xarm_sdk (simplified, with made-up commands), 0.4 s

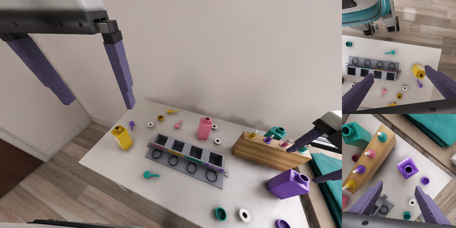R 333 -391 230, 0 1 -100, -98 -20 0, 80. L 327 179 440, 0 0 -100, 0 100 0, 128. Base. Camera 151 8 587, 71 7 -71, 10 -100 0
right.set_servo_cartesian([332.8, -390.9, 230.1, -179.7, 0.3, -78.3])
right.set_gripper_position(531)
left.set_servo_cartesian([326.7, 178.7, 439.7, -180.0, -0.1, -180.0])
left.set_gripper_position(850)
base.move(0.0, 0.0, 0.0)

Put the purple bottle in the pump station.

right.set_servo_cartesian([320.6, -426.2, 197.5, -180.1, 0.0, -118.0])
right.set_gripper_position(492)
left.set_servo_cartesian([326.4, 178.5, 439.8, -180.0, -0.1, -180.0])
base.move(-0.1, 0.0, 0.0)
